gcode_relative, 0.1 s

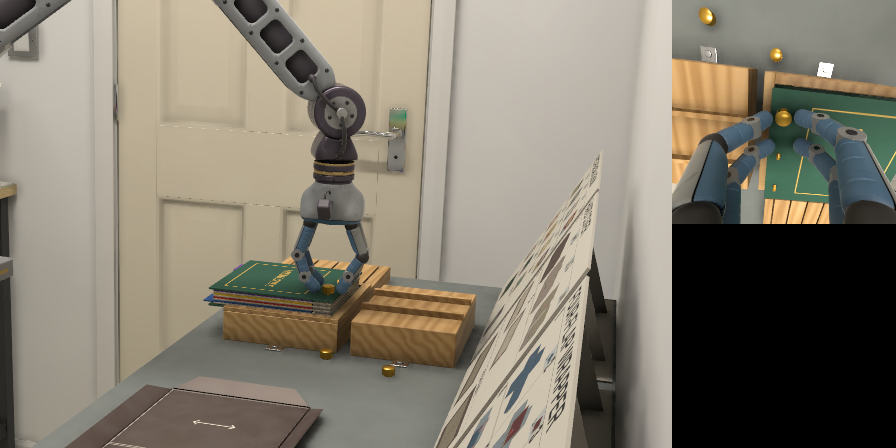R 518 -550 910, 0 0 -100, -15 99 0, 22, tips 18 -19 146, 18 19 147, -18 18 147, -18 -19 147. Camera -889 -939 1304, 94 26 -21, 27 -96 4

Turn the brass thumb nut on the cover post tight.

G91 G1 X0.0 Y0.0 Z0.0 A0.0 B-0.1 C0.3 S22.3
